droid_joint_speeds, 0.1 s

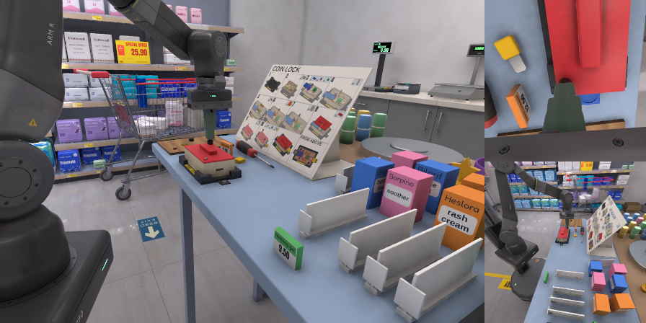R joints -51 27 89 0 64 -58, 395 314 79, 0 0 -100, -94 -33 0, 0. Torso joints 378. Base. Camera 370 -440 266, 14 93 -33, 99 -14 3

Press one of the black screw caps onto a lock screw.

[0.00, 0.03, 0.03, 0.00, -0.05, 0.00, 1.00, 0.000, 0.000, 0.000, 0.00]
